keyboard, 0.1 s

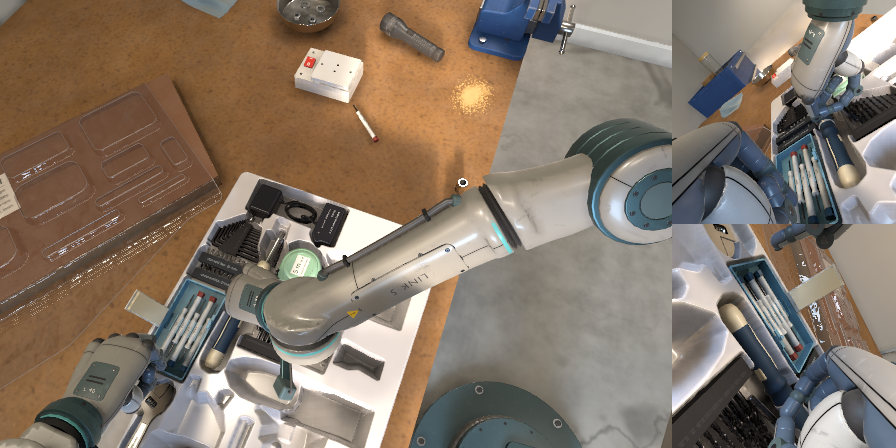R -120 667 188, 14 95 27, -95 5 30, 0, tips 18 42 103, 20 53 102, 7 33 70, -8 29 64, -17 31 56. L -253 617 90, 3 99 17, -20 17 -96, 0, tips 22 -45 80, 18 -50 119, 6 -36 86, -9 -32 78, -20 -32 71. Camera 738, -2 90 44, 100 2 0

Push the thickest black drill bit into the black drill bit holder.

R> r3 index 0 0 1
